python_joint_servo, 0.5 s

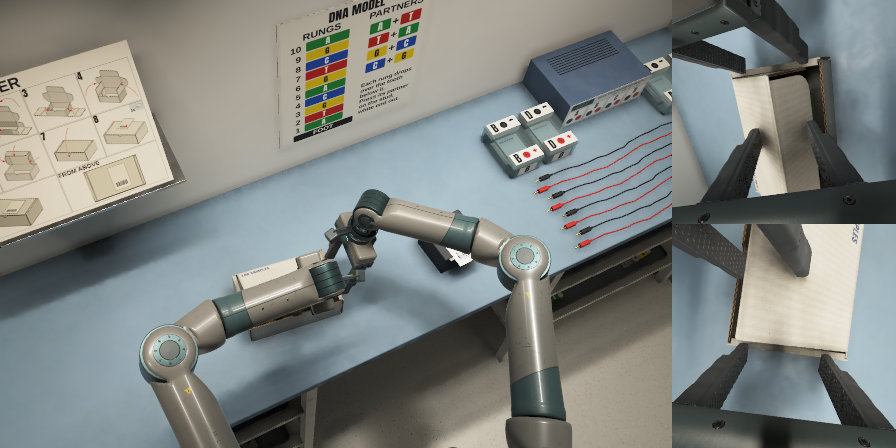R joints 100 25 -105 77 112 -70 -44, 709 -88 87, 0 26 -96, 100 2 0, 89. L joints 103 17 -99 100 76 -81 -4, 674 6 133, 42 1 -91, -91 -2 -42, 58. Torso joints 620. Base. Camera -66 262 1685, 48 -21 -85, -32 -94 5
right.servo_j([1.754, 0.430, -1.838, 1.339, 1.960, -1.229, -0.763])
right.gripper.move(0.089)
left.servo_j([1.794, 0.289, -1.724, 1.741, 1.326, -1.409, -0.062])
left.gripper.move(0.058)
torso.move(0.620)
base.move(0.000, 0.000, 0.000)

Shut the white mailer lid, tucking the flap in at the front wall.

right.servo_j([1.748, 0.425, -1.846, 1.341, 1.951, -1.221, -0.756])
right.gripper.move(0.090)
left.servo_j([1.769, 0.296, -1.742, 1.805, 1.285, -1.405, 0.003])
left.gripper.move(0.057)
